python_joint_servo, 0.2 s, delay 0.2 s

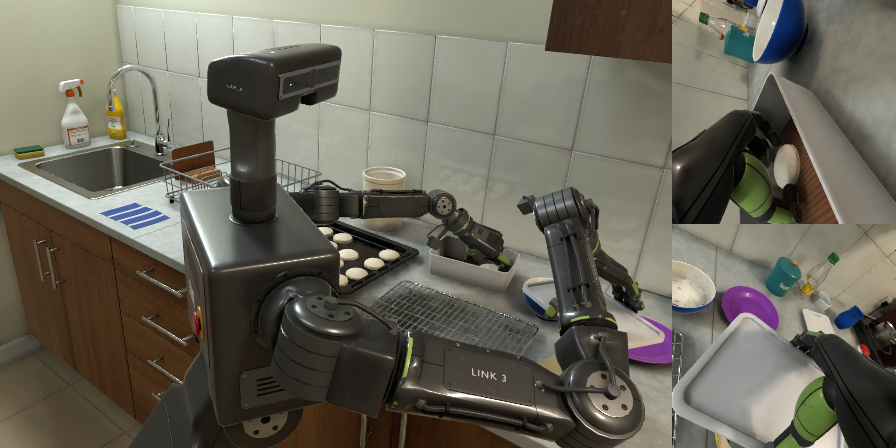R joints 77 29 -56 100 47 -101 56, 558 -123 1073, 0 -1 -100, 100 -5 1, 96, tips 16 -26 115, 22 120 115, 4 120 117, -12 119 115, -28 112 97. L joints 66 42 -64 61 82 -42 -52, 692 306 911, 40 20 -89, -59 80 -9, 32, tips 14 -15 109, 16 -80 110, 6 -45 62, -10 -43 56, -22 -41 51. Torso joints 428. Base. Camera -145 -723 1575, 35 85 -40, 93 -36 3
right.servo_j([1.341, 0.507, -0.982, 1.739, 0.817, -1.755, 0.975])
right.gripper.move(0.096)
right.move_thumb(0.016, -0.026, 0.115)
right.move_index(0.022, 0.120, 0.115)
right.move_middle(0.004, 0.120, 0.117)
right.move_ring(-0.012, 0.119, 0.115)
right.move_little(-0.028, 0.112, 0.097)
left.servo_j([1.155, 0.727, -1.114, 1.061, 1.422, -0.733, -0.900])
left.gripper.move(0.032)
left.move_thumb(0.014, -0.015, 0.109)
left.move_index(0.016, -0.080, 0.110)
left.move_middle(0.006, -0.045, 0.062)
left.move_ring(-0.010, -0.043, 0.056)
left.move_little(-0.022, -0.041, 0.051)
torso.move(0.428)
base.move(0.000, 0.000, 0.000)

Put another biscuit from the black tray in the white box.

right.servo_j([1.341, 0.507, -0.982, 1.740, 0.817, -1.756, 0.976])
right.move_thumb(0.013, -0.023, 0.116)
right.move_index(0.022, 0.111, 0.119)
right.move_middle(0.005, 0.114, 0.119)
right.move_ring(-0.012, 0.113, 0.118)
left.servo_j([1.231, 0.819, -1.094, 1.210, 1.386, -0.855, -0.773])
left.gripper.move(0.038)
left.move_thumb(0.015, -0.010, 0.114)
left.move_index(0.015, -0.084, 0.115)
left.move_middle(0.006, -0.044, 0.072)
left.move_ring(-0.010, -0.041, 0.064)
left.move_little(-0.021, -0.039, 0.058)
